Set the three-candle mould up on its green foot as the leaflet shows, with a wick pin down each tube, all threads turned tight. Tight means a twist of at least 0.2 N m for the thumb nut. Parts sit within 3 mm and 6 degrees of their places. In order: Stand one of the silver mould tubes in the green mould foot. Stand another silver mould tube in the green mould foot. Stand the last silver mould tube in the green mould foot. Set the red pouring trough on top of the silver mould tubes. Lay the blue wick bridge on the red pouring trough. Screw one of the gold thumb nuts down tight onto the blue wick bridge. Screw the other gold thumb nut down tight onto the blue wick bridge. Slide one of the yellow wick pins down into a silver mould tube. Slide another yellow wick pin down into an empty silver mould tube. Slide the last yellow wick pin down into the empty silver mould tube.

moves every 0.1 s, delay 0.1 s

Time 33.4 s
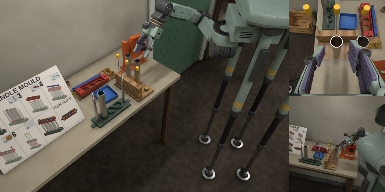C546 R497696513457578454427500569052e586692590

hold
R496508496
R492516491
R489521488
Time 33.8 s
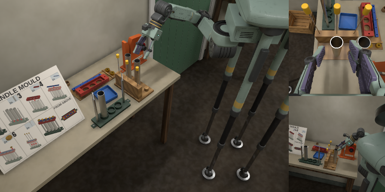C546 R496698512457578454427500569052e586692590

R488521488
R491517490
R494511493
hold
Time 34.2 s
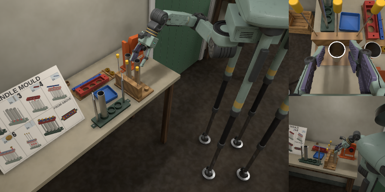C546 R492706508457578454427500569052e582696589

hold
hold
R500500500500500500472
hold
hold
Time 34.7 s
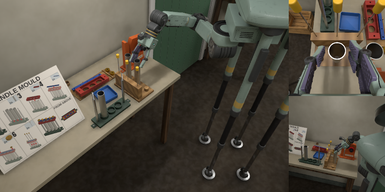C546 R491707507457578454427500569050e581696589

hold
hold
hold
hold
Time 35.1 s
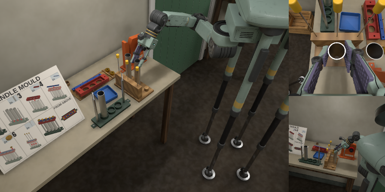C546 R491707507457578454427500569033e581696589

hold
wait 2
R500490500
R500478500
R500464500
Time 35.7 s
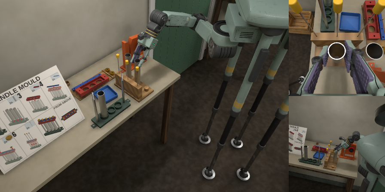C546 R491706507457578454428500569032e581695589

R499456500
R499448499500501500500
R499446498
R498444497500501501500
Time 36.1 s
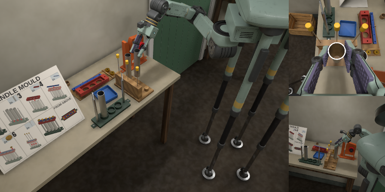C546 R491685507457578455428500570032e574679589

R497445495500502500500
R495446493500502500500
R493447491500502500500
R491448487499502501500
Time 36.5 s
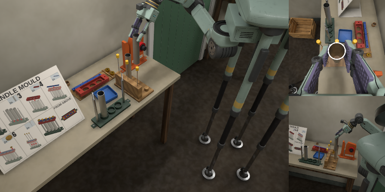C546 R490664505456578456429500571032e569666587

R488453481499502501500
R483463472500503500500
R478479465
R473495459500502501500
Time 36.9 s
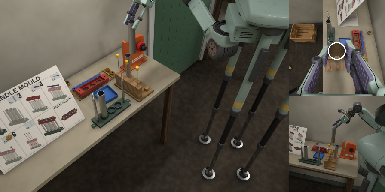C546 R485644497455578457432500573032e560649579

R471507456499503501500
R471513455499503501500e467493476
R472514456500502501500e460504474
R472519457500502501500e461507473
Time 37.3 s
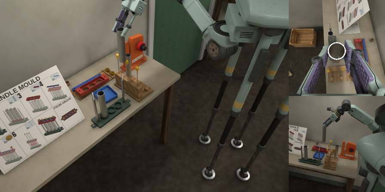C546 R473645479453578459434500575032e547641569

R474526460500503501500
R480536468
R486545476499502501500
R489553484499502500500
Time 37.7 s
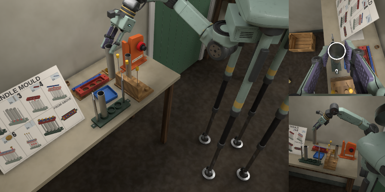C546 R463655462452578461437500577032e534643558

R493556489500502500500
R496557493500502500500
R498555496
R499553498500501500500
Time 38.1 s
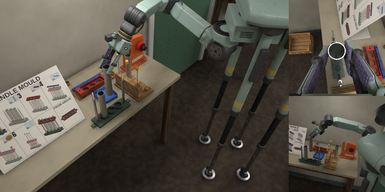C546 R459677456450578462439500580032e530650558

R500548499500501500500
R501536500
R501525500
R501513500
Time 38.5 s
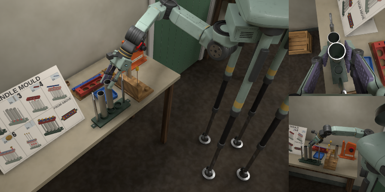C546 R459697455449578463440500580032e529659560

hold
R500500501
hold
hold
hold
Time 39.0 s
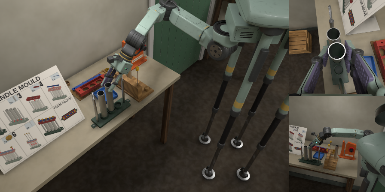C546 R459701455449578463440500580032e528660560

hold
R499501500
R499503501
R499505501
R500505500
R500505499
